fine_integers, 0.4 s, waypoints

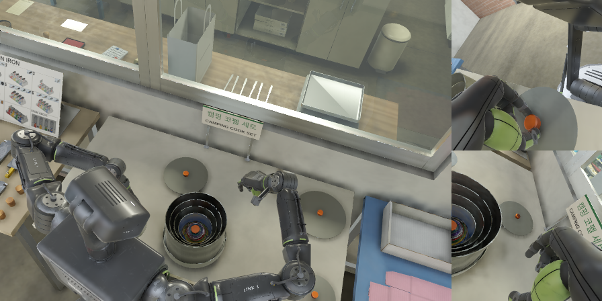R 520 -167 252, 0 0 -100, 25 97 0, 36, tips 15 11 124, 15 82 125, 6 43 74, -10 40 66, -21 39 59. L 238 153 123, 0 0 -100, 41 91 0, 9, tips 15 -29 124, 15 -62 125, 6 -44 67, -9 -40 59, -21 -40 53. Base. Camera -200 -408 1441, 56 27 -78, 55 -83 9
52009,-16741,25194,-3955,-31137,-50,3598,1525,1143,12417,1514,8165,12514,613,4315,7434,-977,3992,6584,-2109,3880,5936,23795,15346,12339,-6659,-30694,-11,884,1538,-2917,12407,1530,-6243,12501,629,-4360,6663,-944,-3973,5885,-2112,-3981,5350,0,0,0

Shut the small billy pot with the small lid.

52031,-16758,25176,-3956,-31133,-47,3605,1524,1197,12419,1515,8155,12519,615,4320,7365,-982,3983,6585,-2077,3883,5936,26593,11386,20130,-3437,-31223,-112,0,1641,-4238,11987,1715,-4972,12090,631,-4415,6318,-994,-4108,5660,-2111,-4081,5171,16,1,2
